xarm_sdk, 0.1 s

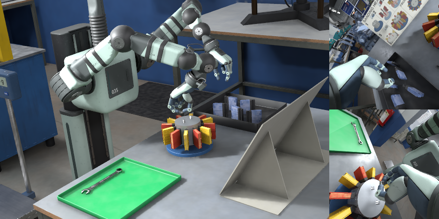R 448 -38 140, 1 0 -100, -90 -43 -1, 5, tips 15 26 90, 15 50 92, 5 37 62, -8 28 56. L 447 247 180, 0 1 -100, -100 3 0, 14, tips 13 -21 104, 13 -57 105, 5 -37 63, -8 -28 56. Base. Camera 1416 -1276 784, -60 71 -37, 79 61 -9
right.set_servo_cartesian([448.5, -38.3, 140.1, -179.6, -0.4, -64.4])
right.set_gripper_position(57)
right.move_thumb(15.0, 25.5, 89.8)
right.move_index(15.2, 50.4, 91.5)
right.move_middle(5.4, 36.6, 61.9)
right.move_ring(-8.2, 28.1, 56.0)
left.set_servo_cartesian([446.8, 247.2, 179.8, -179.9, 0.3, -92.0])
left.set_gripper_position(143)
left.move_thumb(13.4, -20.8, 104.3)
left.move_index(13.0, -57.2, 105.4)
left.move_middle(5.4, -36.7, 62.7)
left.move_ring(-8.1, -28.0, 56.2)
base.move(0.0, 0.0, 0.0)

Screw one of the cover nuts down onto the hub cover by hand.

right.set_servo_cartesian([450.5, -34.1, 129.5, -179.3, 0.1, -62.3])
right.set_gripper_position(50)
right.move_thumb(14.6, 25.8, 90.1)
right.move_index(15.2, 50.2, 91.5)
right.move_middle(5.3, 36.7, 62.3)
left.set_servo_cartesian([446.7, 246.0, 180.2, -179.9, 0.4, -92.0])
left.set_gripper_position(142)
left.move_thumb(13.6, -21.0, 104.2)
left.move_index(13.0, -56.8, 105.4)
left.move_middle(4.9, -36.6, 62.5)
left.move_ring(-8.2, -27.9, 56.2)
